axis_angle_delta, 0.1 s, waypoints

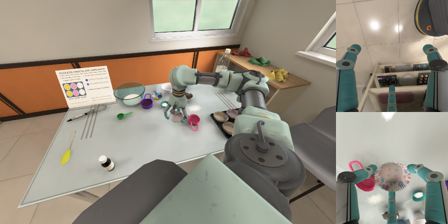R 387 -368 87, 0 1 -100, 100 2 1, 76, tips 0 -46 147, 40 23 147, -39 23 147. L 67 622 140, 0 0 -100, -1 -100 0, 142, tips 0 82 147, 71 -41 147, -71 -41 147. Base. Head -40 45. Camera 84 -52 549, 54 -46 -70, -64 -77 0

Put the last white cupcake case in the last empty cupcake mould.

right position: -3.3 -5.9 0.1; rotation: -0.07 0.07 -1.00 5.5; gripper: 7.3; thumb: 0.0 0.1 0.0; index: -0.1 0.0 0.0; middle: 0.1 -0.1 0.0
left position: 0.0 0.1 -0.1; rotation: -0.08 0.21 0.98 0.5
base: 0.0 0.0 0.0
head: 0.8 -0.1
